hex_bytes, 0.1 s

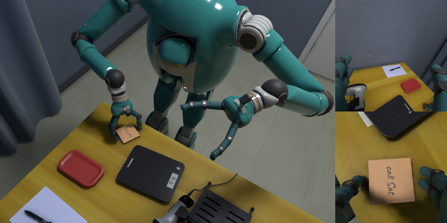R -99 944 633, 20 89 -41, -85 -5 -53, 95, tips 0 -57 145, 12 55 147, -12 55 147. L 126 568 396, -87 18 -46, -48 -17 86, 126, tips 0 75 145, 12 -74 147, -12 -74 147. Camera 963, 6 78 62, 100 -7 0

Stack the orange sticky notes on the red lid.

8008008008008008003ED800800800800800800800800800800800800800800800000800800800800800800800800800
